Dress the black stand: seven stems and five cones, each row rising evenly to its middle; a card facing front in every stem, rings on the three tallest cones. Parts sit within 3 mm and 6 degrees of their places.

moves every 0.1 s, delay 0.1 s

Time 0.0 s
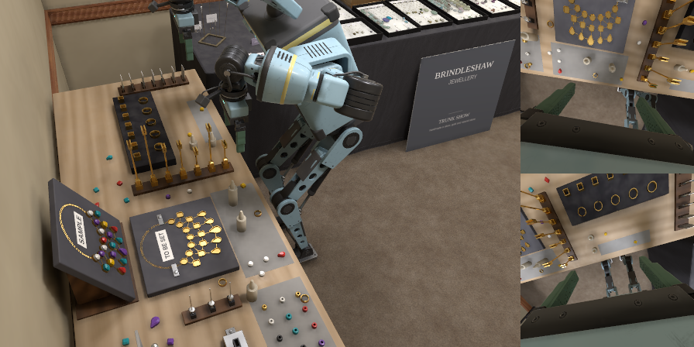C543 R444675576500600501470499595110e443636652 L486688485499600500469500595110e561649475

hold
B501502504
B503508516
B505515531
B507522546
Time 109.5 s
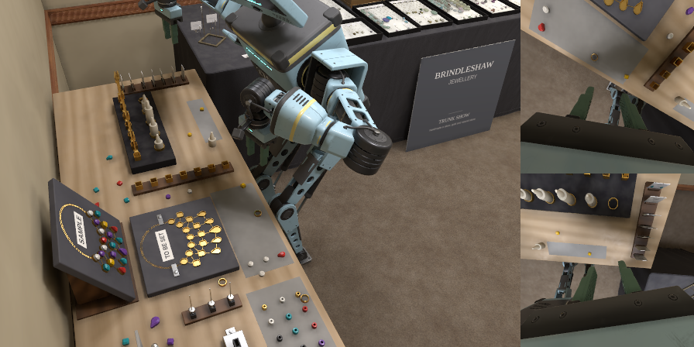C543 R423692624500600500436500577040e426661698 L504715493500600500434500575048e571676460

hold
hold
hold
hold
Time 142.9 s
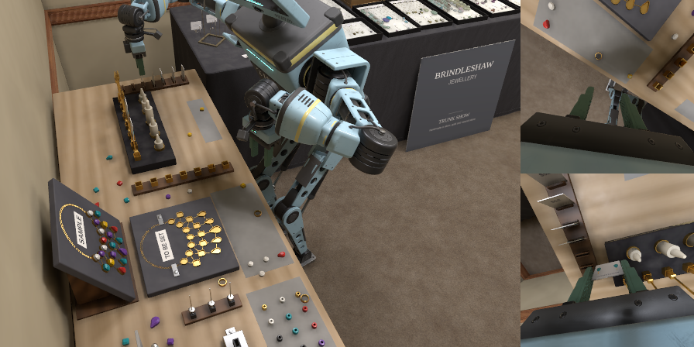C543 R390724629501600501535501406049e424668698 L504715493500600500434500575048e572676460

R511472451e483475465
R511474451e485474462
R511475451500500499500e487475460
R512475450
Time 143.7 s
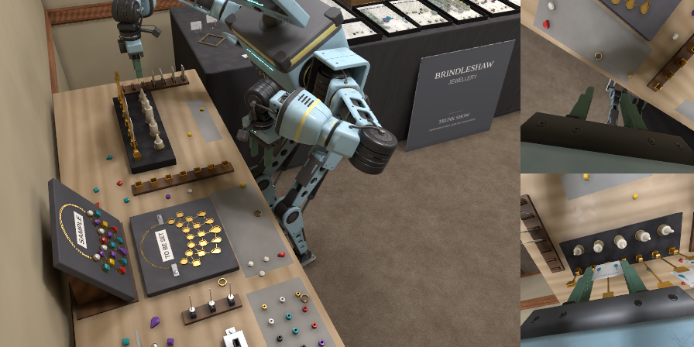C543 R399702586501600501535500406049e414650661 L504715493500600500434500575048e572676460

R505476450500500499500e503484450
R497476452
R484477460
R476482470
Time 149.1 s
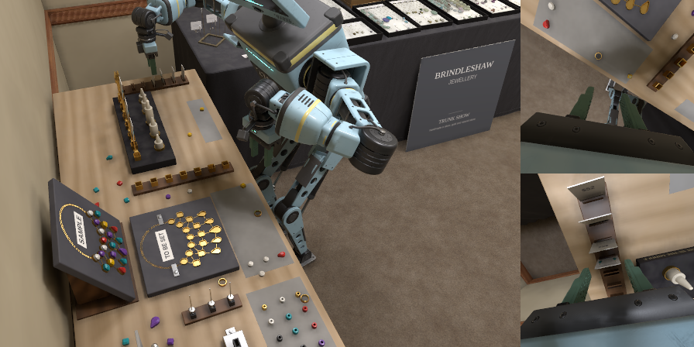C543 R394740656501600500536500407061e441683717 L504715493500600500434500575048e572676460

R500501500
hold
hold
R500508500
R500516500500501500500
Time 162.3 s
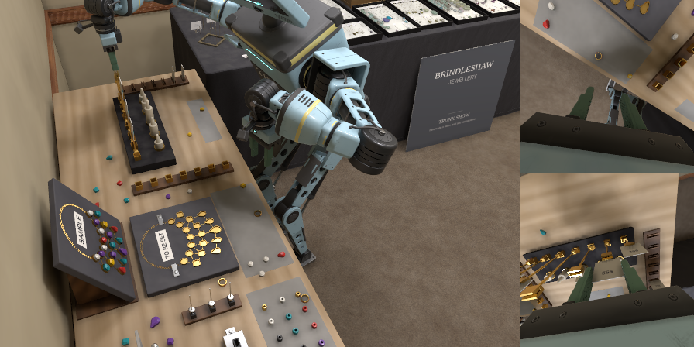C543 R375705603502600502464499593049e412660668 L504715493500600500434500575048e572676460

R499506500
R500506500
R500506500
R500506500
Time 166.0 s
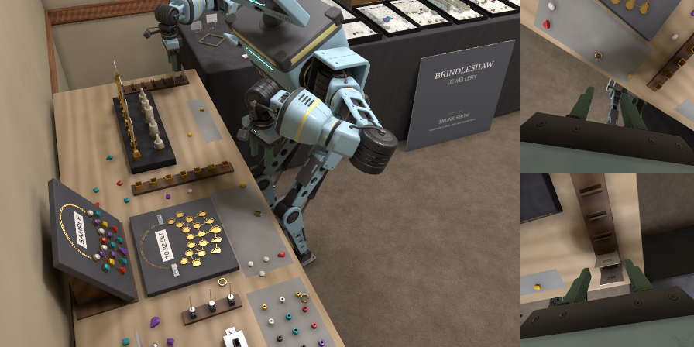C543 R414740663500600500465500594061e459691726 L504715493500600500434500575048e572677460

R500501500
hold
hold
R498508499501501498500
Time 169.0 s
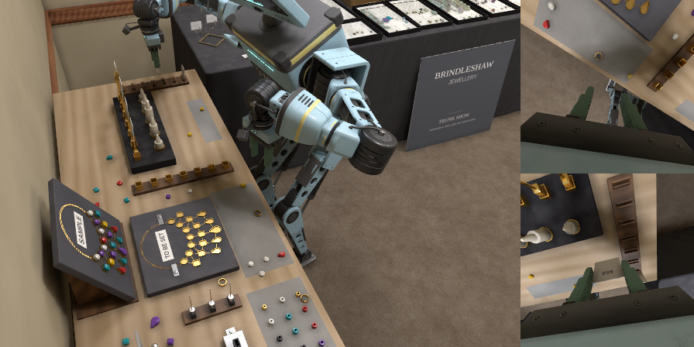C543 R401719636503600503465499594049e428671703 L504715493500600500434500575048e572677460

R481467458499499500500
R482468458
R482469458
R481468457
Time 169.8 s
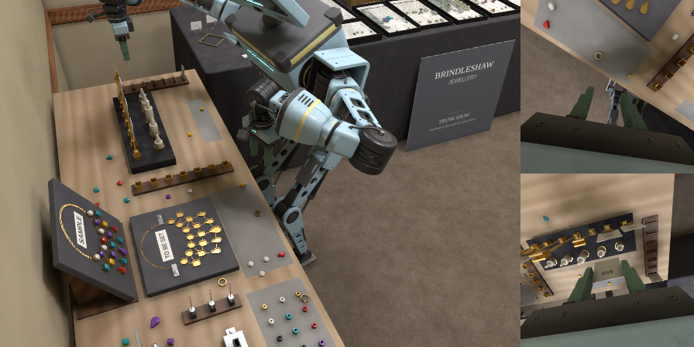C543 R385692599502600501465500594049e414652665 L504715493500600500434500575048e572676460

R487497473
R493509485
R497513495
R499510499
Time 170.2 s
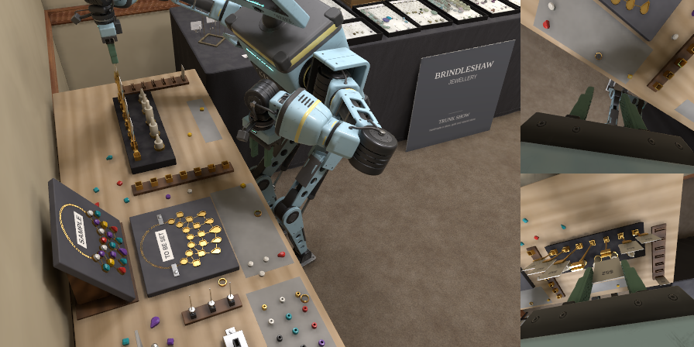C543 R380692589502600501465500594049e413652656 L504715493500600500434500575048e572676460

R500506500
R500503500
R500501500
hold
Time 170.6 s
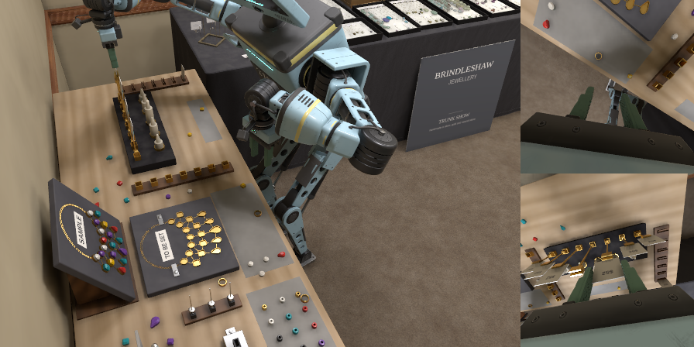C543 R380694589502600501465500594049e412653656 L504715493500600500434500575048e572676460

hold
R500501500500500499500
R500504500
R500505500501501498500
R499505501
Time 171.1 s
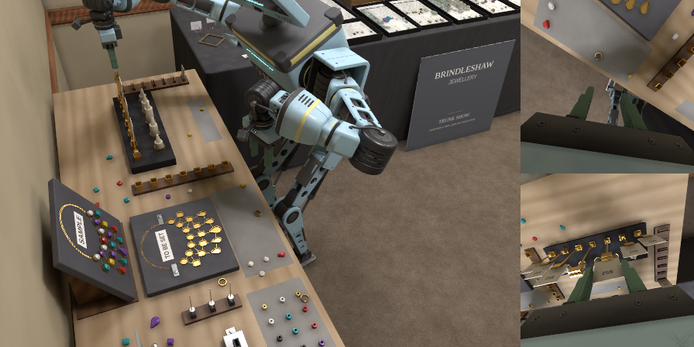C543 R380695589503600501465500594049e412654656 L504715493500600500434500575048e572676460

R499506500501500499500
R500506500
R500506500
R500506500
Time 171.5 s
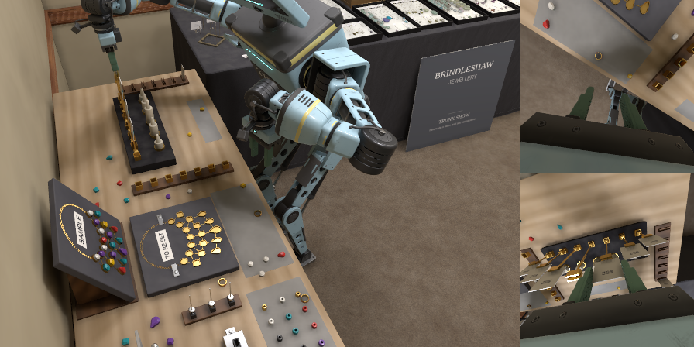C543 R380697589505600503465499594049e412654656 L504715493500600500434500575048e572676460

R500506500
R500505500
hold
hold
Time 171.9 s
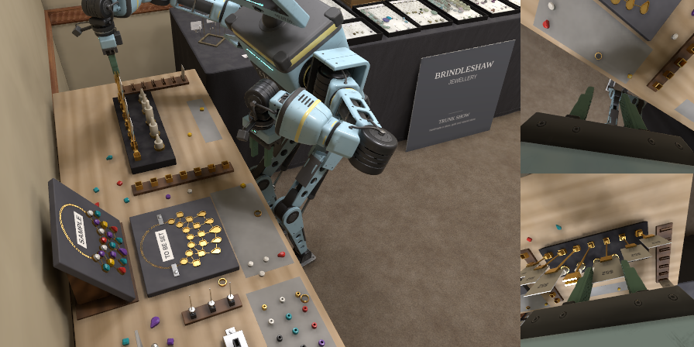C543 R380700589505600502465499594049e411656656 L504715493500600500434500575048e572676460

R500500500500500500512
hold
hold
hold
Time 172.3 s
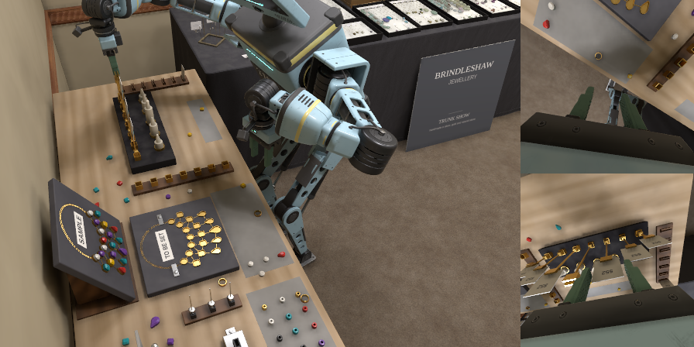C543 R380700589505600502465499594061e411656656 L504715493500600500434500575048e572676460

hold
R500491500e503493500
R500478500e505486497
R503471504e505487500
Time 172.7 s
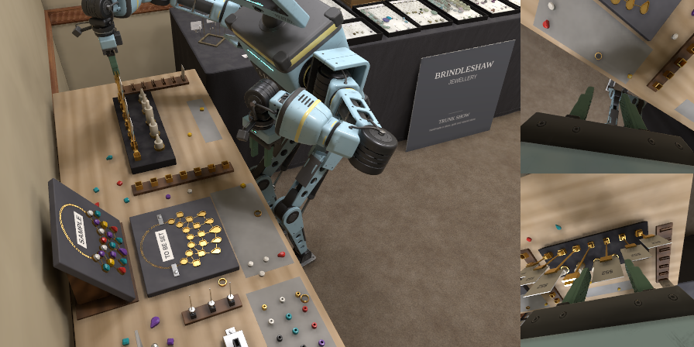C543 R380699589505600502465499594061e412654656 L504715493500600500434500575048e572676460

R506474510
R512488523
R519504535499500501500
R523518543
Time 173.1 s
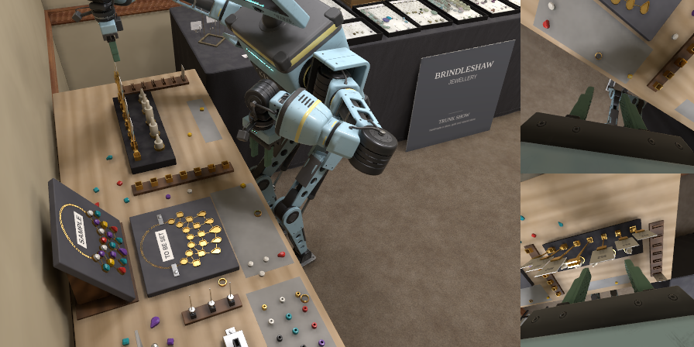C543 R384689596504600502465499594061e414652666 L504715493500600500434500575048e572676460

R524525545
R524529544500500500500e513518549
R524529542e517519548
R524529543500500500500e519523546
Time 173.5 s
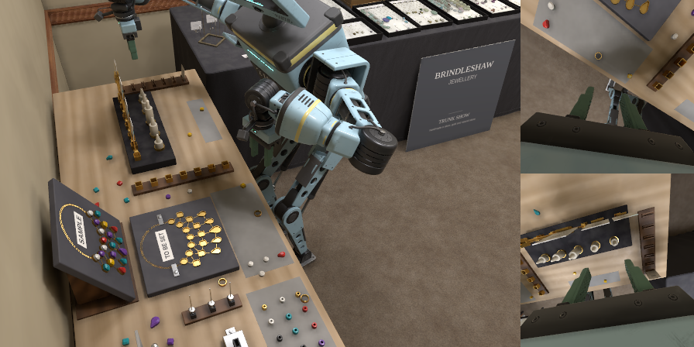C543 R393698612503600501465500594061e418658683 L504715493500600500434500575048e572676460

R524530543500500501500e522526544
R524530543
R524530543500500500500
R523529543
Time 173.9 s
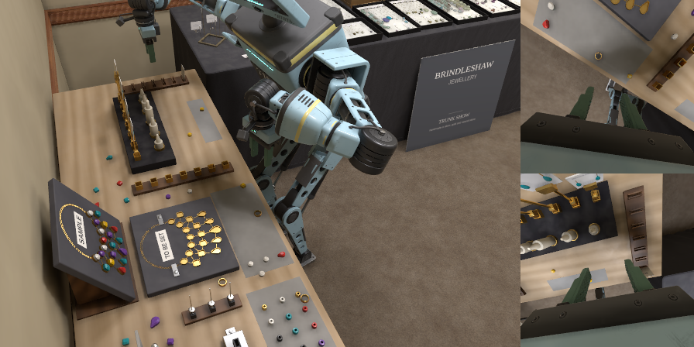C543 R404713633501600501465500594061e431672707 L504715493500600500434500575048e572676460

R523529543500500500500
R523529543500500501500
R524529543
R523528541e552531527
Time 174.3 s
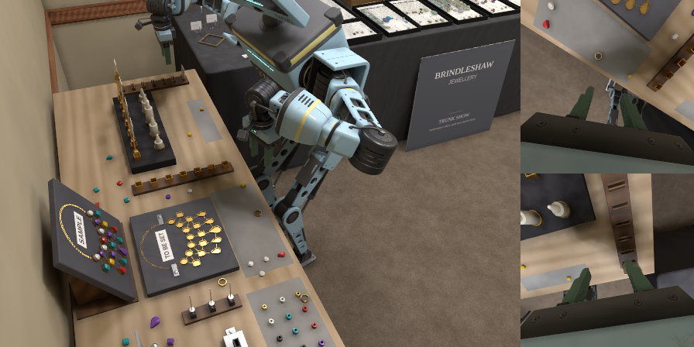C543 R414725652500600500465500594061e450686722 L504715493500600500434500575048e572676460

R521526538500500500500e552525521
R515524529e542515514
R508521516
R503516505
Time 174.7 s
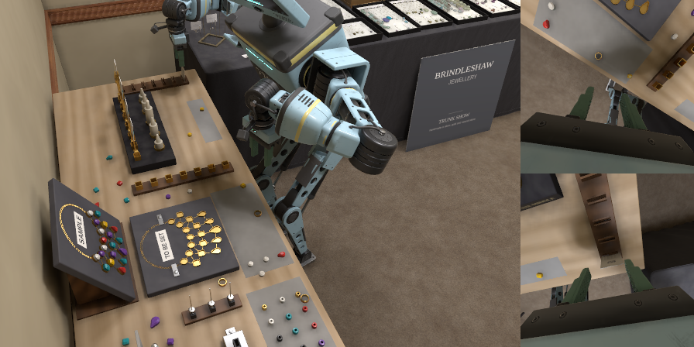C543 R422736667500600500465500594061e468693728 L504715493500600500434500575048e572676460

R501510501
R500505500
hold
hold
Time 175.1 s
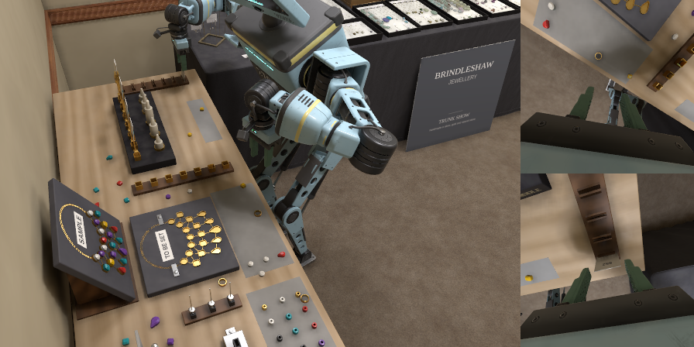C543 R423740667500600500465500594061e468693729 L504715493500600500434500575048e572676460

R500501500
R500509500500499500500
R500516500
R500517500
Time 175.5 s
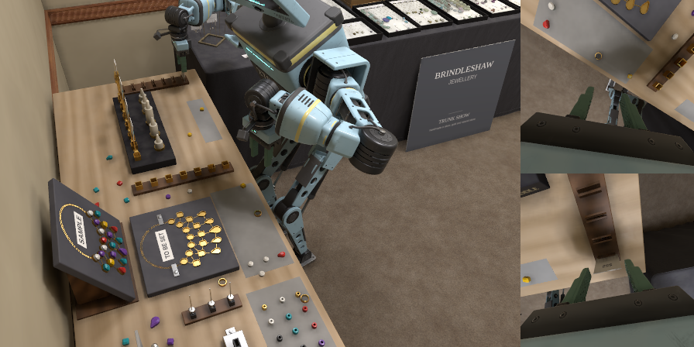C543 R423744667501600500464500593061e469693729 L504715493500600500434500575048e572676460

R500514500
R500508500
R500502500501500500500
R500500500
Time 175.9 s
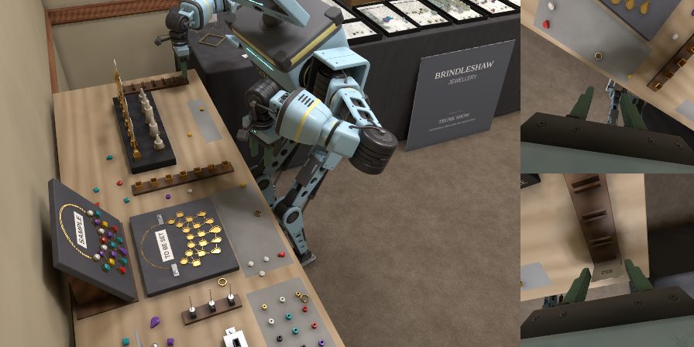C543 R423748667500600501464500593061e468692729 L504715493500600500434500575048e572676460

R500500500500500500460
R500500500500500500460
R500500500500500500460
R500500500500500500490
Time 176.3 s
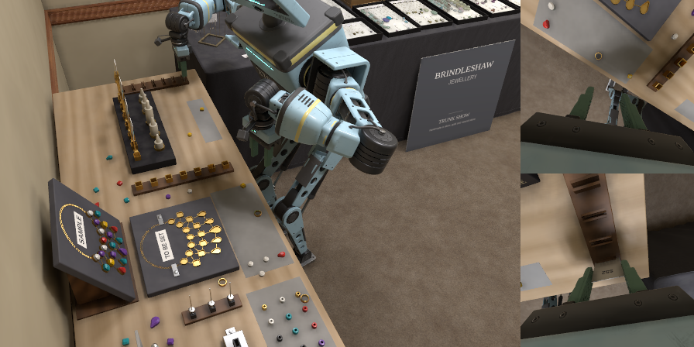C543 R423748667500600501464499593049e468692729 L504715493500600500434500575048e572676460

R500500500500500500490
R500500500500500500490
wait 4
R500487499e499505499
R498475495
R493469483
R488468471
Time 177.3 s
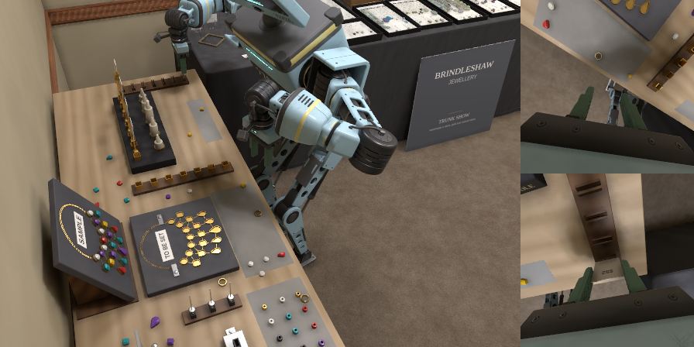C543 R422742666500600501464499593049e467693728 L504715493500600500434500575048e572676460

R484468462
R483469459
R483469457
R483469457
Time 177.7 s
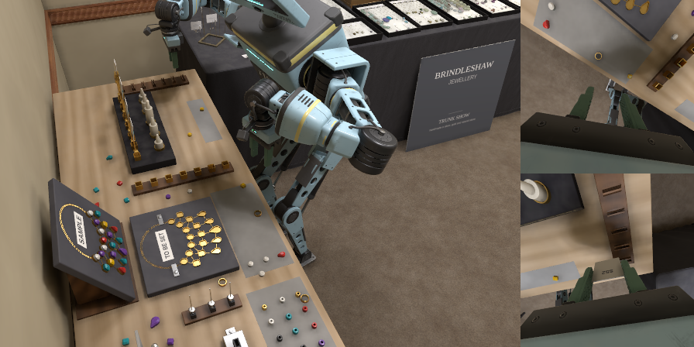C543 R416729651500600501464499593049e447684721 L504715493500600500434500575048e572676460

R483470458
R483470458
R483469458499500499500e470471462
R483469458
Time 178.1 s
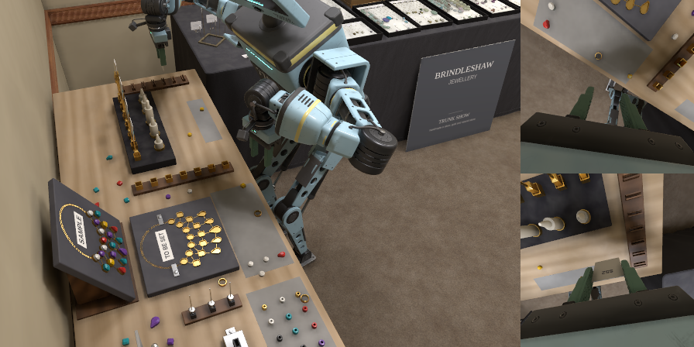C543 R408714631501600501464499593049e427669701 L504715493500600500434500575048e572676460

R483469459
R483470458
R483470458
R483469458
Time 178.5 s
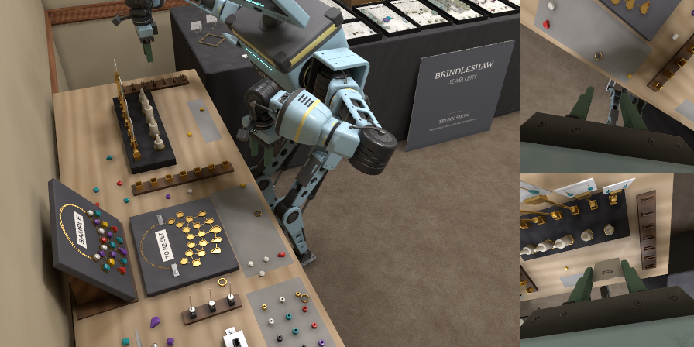C543 R401700612502600501465500594049e418659683 L504715493500600500434500575048e572677460

R483469458500500500500e491476455
R483470458
R483470458
R482472458
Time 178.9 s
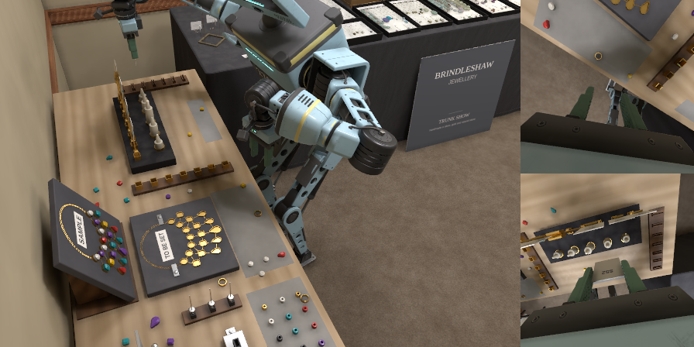C543 R394689596502600501465500594049e415651668 L504715493500600500434500575048e572676460

R482477459
R484486463
R489500474
R494511486
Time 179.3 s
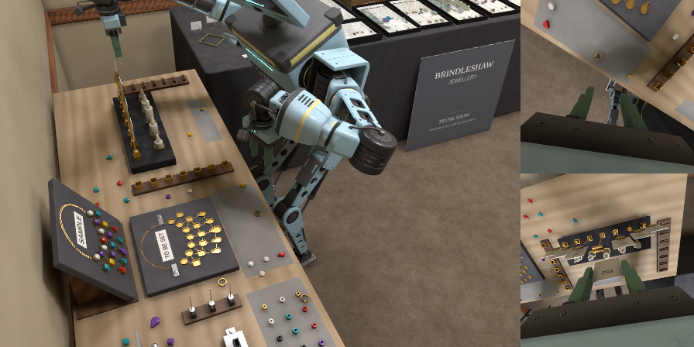C543 R386679577502600501465500594049e415647644 L504715493500600500434500575048e572677460

R497513495
R499509499
R500505500
R500503500
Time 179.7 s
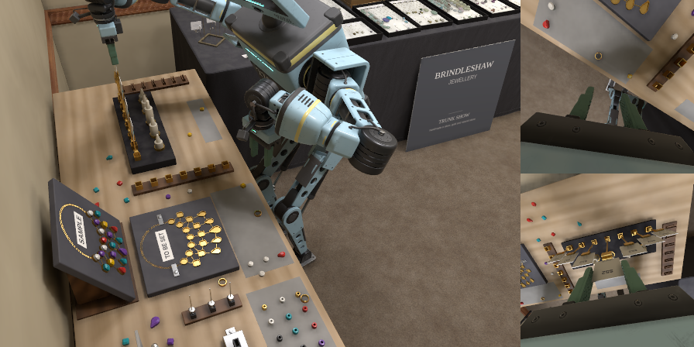C543 R385684575502600501465500594049e414648643 L504715493500600500434500575048e572677460

hold
hold
hold
R500501500500500499500
R500504500
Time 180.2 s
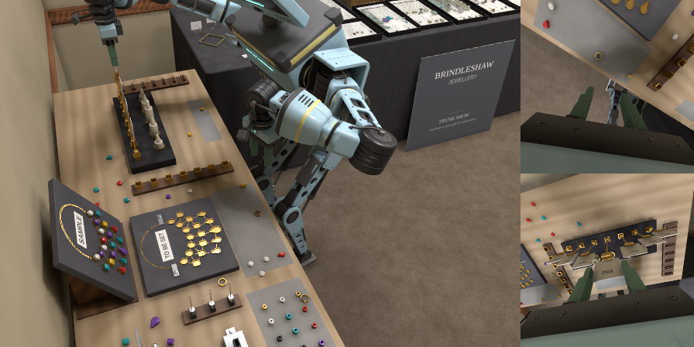C543 R385684575502600501465500594049e414649643 L504715493500600500434500575048e572677460

R500506500501500499500
R499506501e500499500
R500505500
R500505500
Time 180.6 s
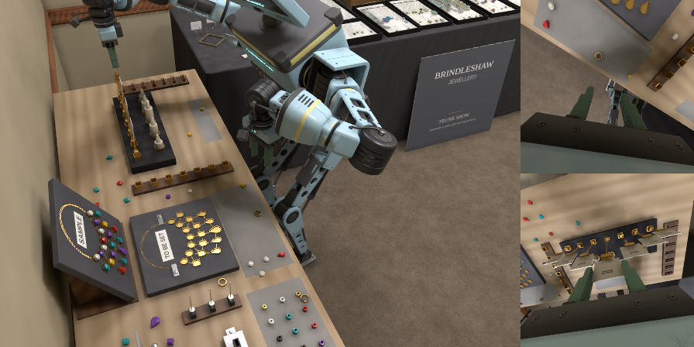C543 R385686575503600502465499594049e414649643 L504715493500600500434500575048e572676460

R500507500
R500506500
R500505500
R500505500
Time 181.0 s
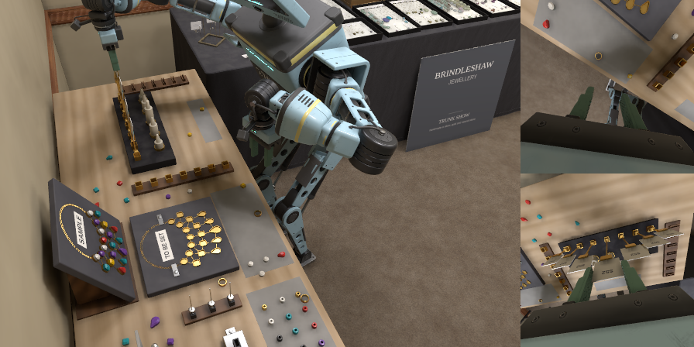C543 R385689575503600502465500594049e413650644 L504715493500600500434500575048e572676460

hold
hold
R500500500
hold
R500500500500499500512
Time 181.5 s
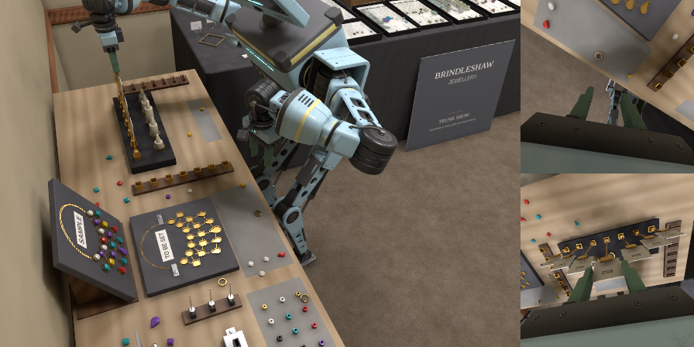C543 R385690575503600502465500594049e413650644 L504715493500600500434500575048e572676460

hold
hold
hold
R500498500
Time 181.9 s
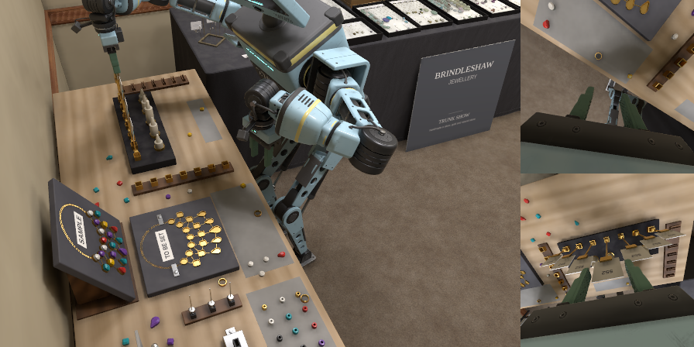C543 R385690575503600502464500593061e413651644 L504715493500600500434500575048e572676460

R500487500
R501475501
R507470507
R512473516
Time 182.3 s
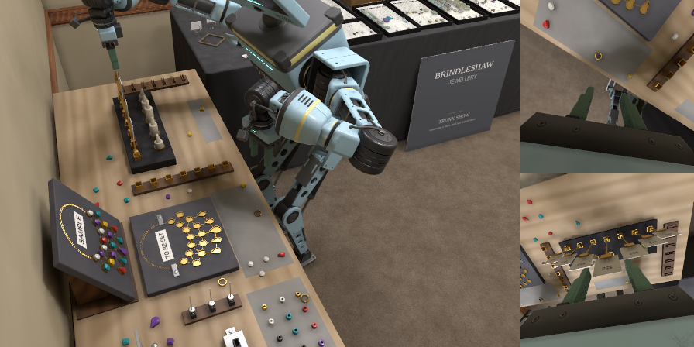C543 R386683575503600502464500593061e415647643 L504715493500600500434500575048e572676460

R520485527500500501500
R526498536e503498545
R530507541e504503551
R532510543500500500500e505508551
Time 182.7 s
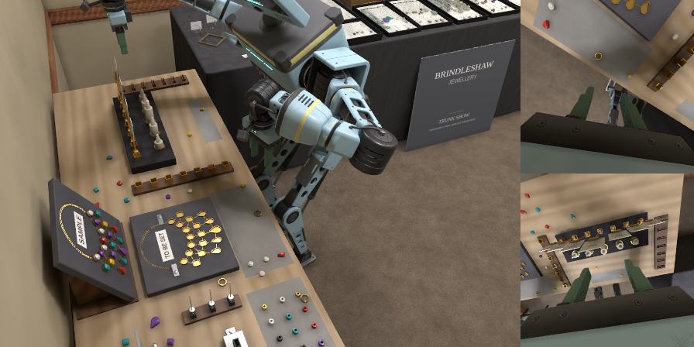C543 R393678586502600501464499593061e416645655 L504715493500600500434500575048e572676460

R532511542e507511550
R532511542500500500500e509513547
R532511542e512513546
R532511542500501500500e514515544
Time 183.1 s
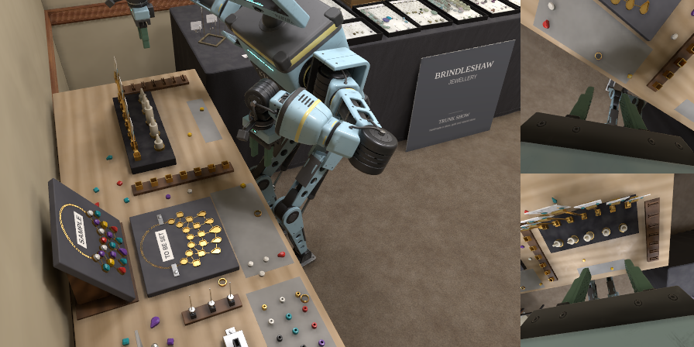C543 R408682606500600501464499593061e420651681 L504715493500600500434500575048e572676460

R530510540e515516541
R527509537500500500500
R521507527
R513505517
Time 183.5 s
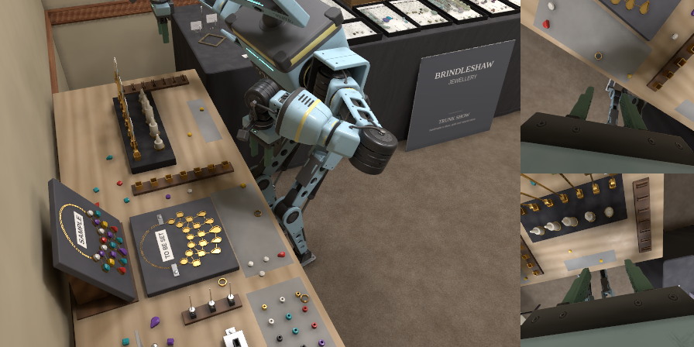C543 R421686623499600500464500593061e426658696 L504715493500600500434500575048e572676460

R506502507
R502501502
R500501500500500500500
hold
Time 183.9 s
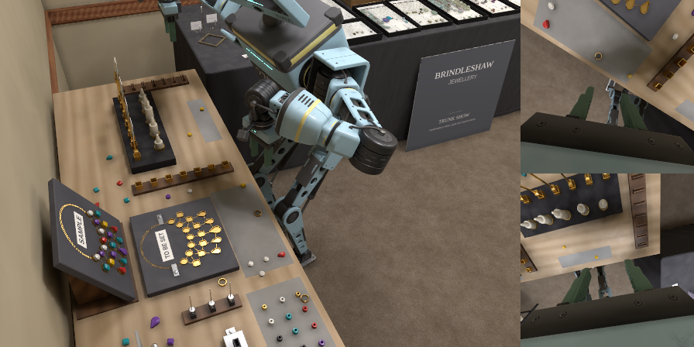C543 R423687625500600500464500593061e427659698 L504715493500600500434500575048e572676460

R500500500 B500500499
B500497490
B500492475
B500487458
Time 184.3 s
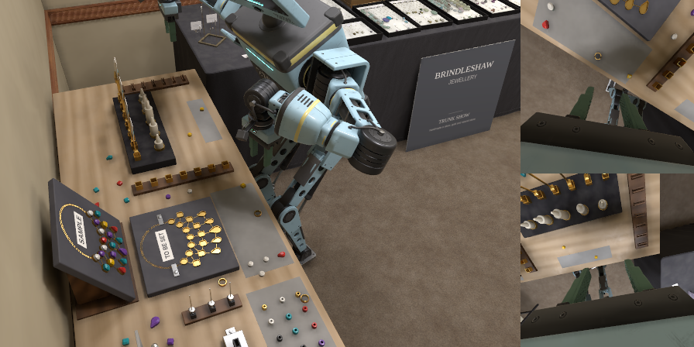C543 R423687628499600500466499594061e429659703 L502715494500600500435500576048e566676460

B500483445
B499480437
B499479435
B499480438
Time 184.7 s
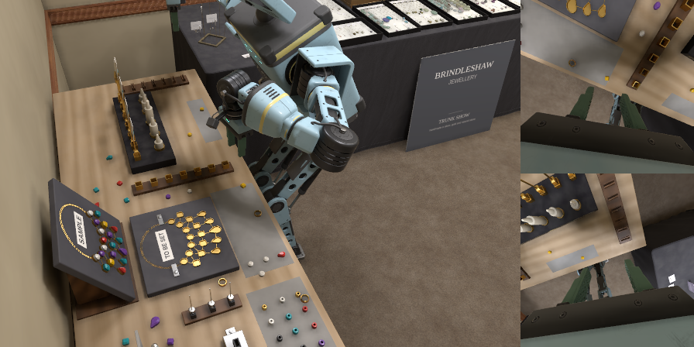C543 R425687654500600500482500598061e445659728 L480715509500600500449500586048e536676464

B500483446
B500488459
B500493475
hold
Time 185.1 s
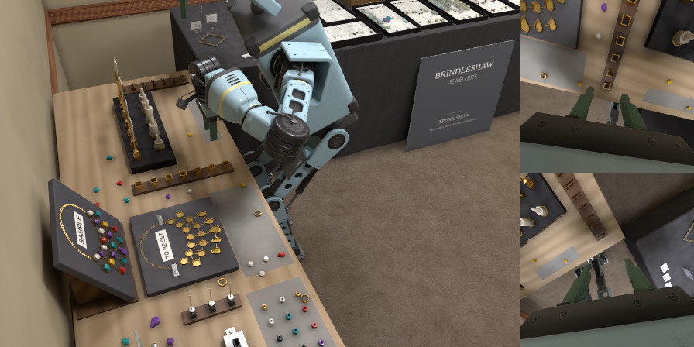C543 R430687675500600500496500600061e457659742 L464715524500600500461500592048e517676470

hold
hold
hold
hold
